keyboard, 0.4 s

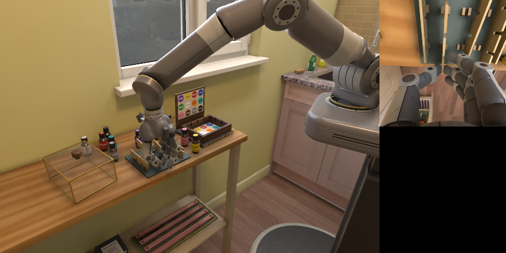R -105 496 714, 4 100 2, 76 -5 65, 0, tips 0 -13 176, 30 17 178, 0 9 176, -30 17 178. Base. Camera 543, 0 45 89, 100 1 0

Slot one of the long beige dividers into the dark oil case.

> d6 r6 s5 k6 l5
